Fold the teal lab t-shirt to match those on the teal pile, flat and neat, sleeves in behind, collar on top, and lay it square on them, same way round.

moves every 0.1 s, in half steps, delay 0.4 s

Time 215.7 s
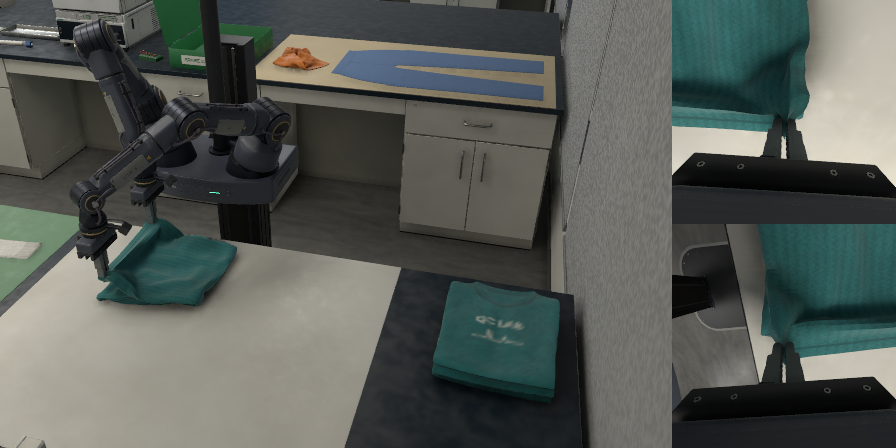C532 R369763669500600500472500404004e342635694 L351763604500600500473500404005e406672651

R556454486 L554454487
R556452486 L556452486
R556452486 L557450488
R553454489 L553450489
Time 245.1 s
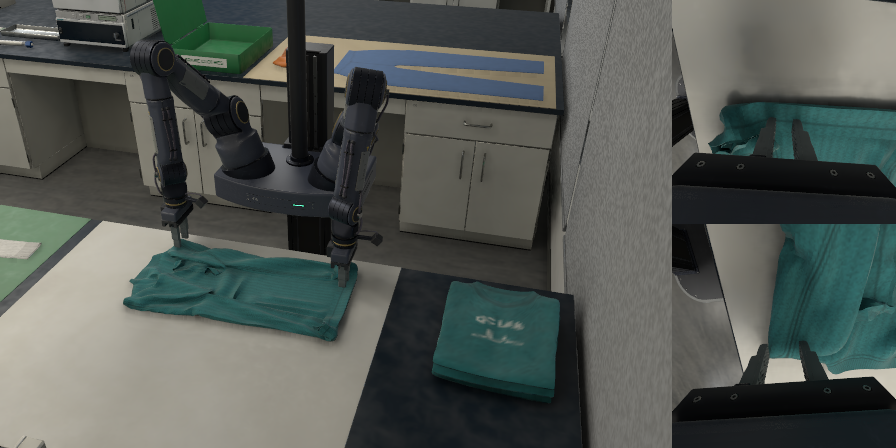C532 R388779663500600500473500404039e383643675 L508781615500600500473500404020e520647632

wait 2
R500502502
R500510502
R502514502
R502510500
R500504502
R500502502
R500504502
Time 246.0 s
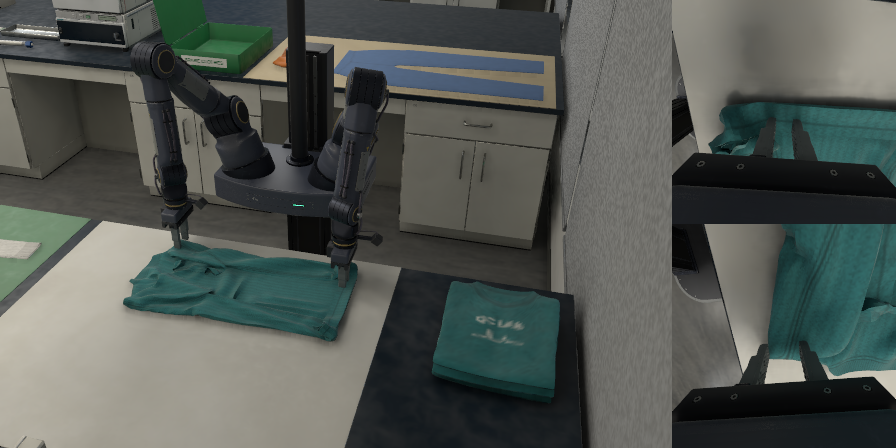C532 R388781663500600500473500404039e384644673 L508781615500600500473500404020e520647632

R500504502
R500504502
hold
hold
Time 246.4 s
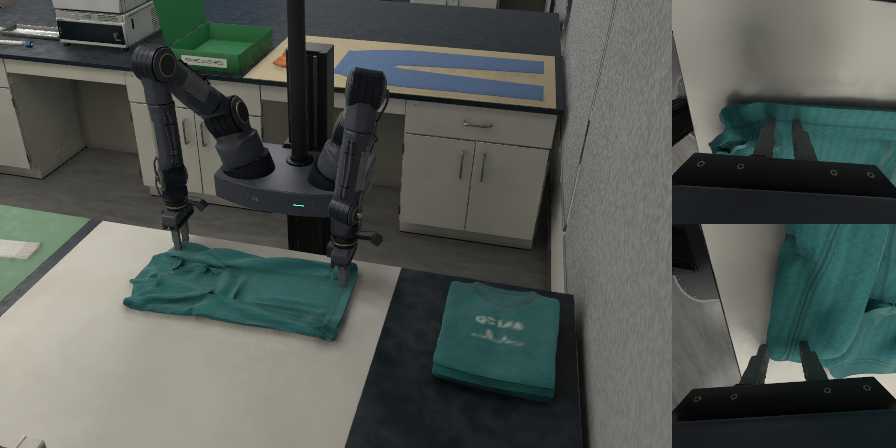C532 R388782663500600500473500404039e385645671 L508781615500600500473500404020e520647632

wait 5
R500504502500500500496
hold
hold
R500502502
hold
